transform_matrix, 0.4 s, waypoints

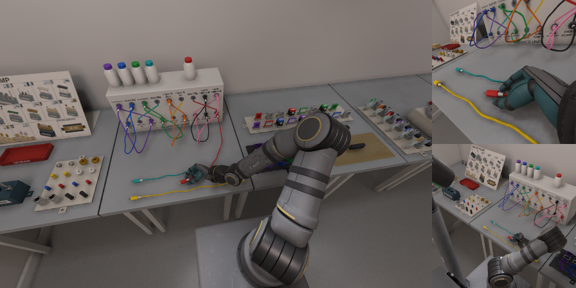R 381 198 10, -18 79 -59, 98 17 -7, 10, tips 12 23 104, 13 55 105, 6 36 62. Base. Head -10 51. Camera 14 145 675, 62 -11 -78, -17 -98 0
matrix: -0.050 0.983 -0.177 0.381 0.593 0.172 0.786 0.198 0.803 -0.065 -0.592 0.010; gripper: 0.010; thumb: 0.012 0.023 0.104; index: 0.013 0.055 0.105; middle: 0.006 0.036 0.062
base: 0.000 0.000 0.000
head: -0.174 0.889

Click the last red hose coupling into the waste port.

matrix: -0.048 0.983 -0.178 0.381 0.595 0.172 0.785 0.198 0.802 -0.068 -0.593 0.009; gripper: 0.002; thumb: 0.013 0.030 0.105; index: 0.013 0.050 0.106; middle: 0.006 0.036 0.061
